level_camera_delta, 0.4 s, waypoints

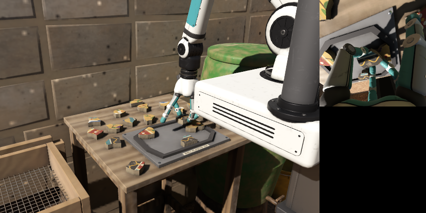R 106 422 963, 0 100 0, 78 0 -63, 43, tips 0 -31 147, 102 -33 138, 17 24 146, -17 23 146, -102 -33 138. Base. Camera 488, 0 37 93, 100 -1 0

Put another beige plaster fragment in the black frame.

R543503423500503500485t500504499i500500500m498497499r502497499l500500500 B501500500
